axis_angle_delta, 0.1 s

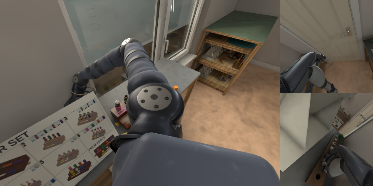R 489 -374 35, 0 0 -100, 35 94 0, 11, tips 15 34 124, 24 59 125, 5 60 125, -10 40 63, -21 39 57. L 440 320 475, 0 0 -100, -100 0 0, 96, tips 15 12 123, 21 -106 124, 4 -106 125, -13 -107 122, -28 -104 102. Base. Head -77 46. Camera 68 -78 623, 16 -68 -72, -97 -22 0

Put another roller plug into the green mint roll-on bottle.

right position: 0.0 0.0 0.6; rotation: 0.79 0.58 0.18 0.1; gripper: 0.0; thumb: 0.2 1.9 -0.7; index: -0.2 -0.9 -0.3; middle: 0.0 -1.0 -0.4; ring: 0.0 0.0 -0.2; little: 0.1 0.0 -0.2
left position: 0.1 0.0 0.0
base: 0.0 0.0 0.0
head: 0.1 0.0
